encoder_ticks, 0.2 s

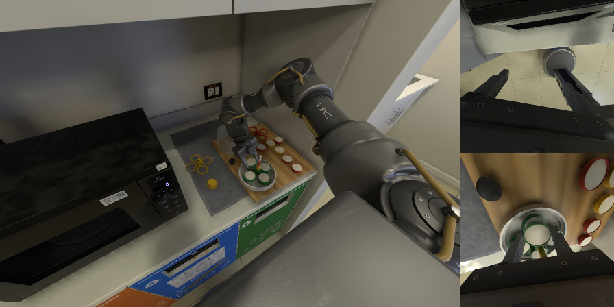R joints 96 32 -130 84 -74 9 -47, 510 -402 991, -21 -27 -94, 14 -96 24, 51. L joints 154 50 -123 136 -76 40 149, 350 330 1312, 0 0 -100, -34 -94 0, 110. Torso joints 887. Base. Head -32 46. Camera 119 -42 1584, 59 -37 -72, -53 -85 0
3143,2408,573,3001,1203,2146,1517,51,3801,2614,650,3595,1184,2508,3749,110,887,0,0,2048,1685,2571

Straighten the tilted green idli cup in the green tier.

3154,2461,590,3024,1240,2154,1509,48,3802,2614,651,3595,1183,2510,3749,110,886,0,0,2048,1685,2571
